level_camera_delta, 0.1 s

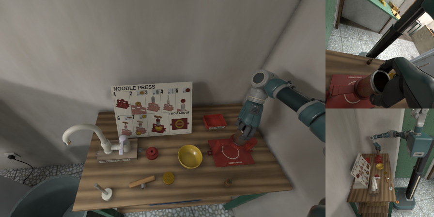R 355 541 350, 0 100 0, -43 0 -90, 52, tips 15 12 125, 24 81 126, 6 78 126, -10 40 66, -21 39 59. Base. Camera 1542, 0 75 66, 100 0 0

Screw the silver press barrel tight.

R500501500500502500479t502517498i499490499m500491498r500500498l501500498 B500500500
